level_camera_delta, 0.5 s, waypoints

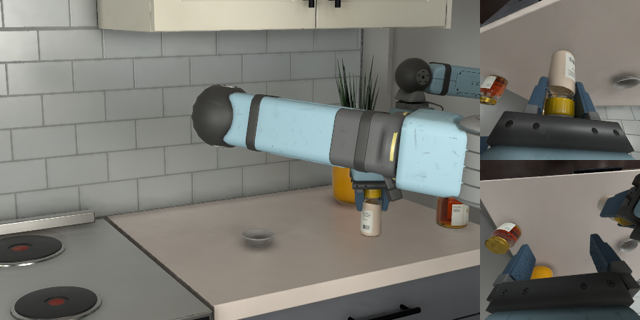R 371 309 1519, 0 100 0, -82 0 -57, 94. L 274 391 1436, 0 92 39, -100 0 0, 42. Camera 514, 0 21 98, 100 0 0

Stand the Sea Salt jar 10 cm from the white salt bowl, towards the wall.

R500500500 L343491598500474500490
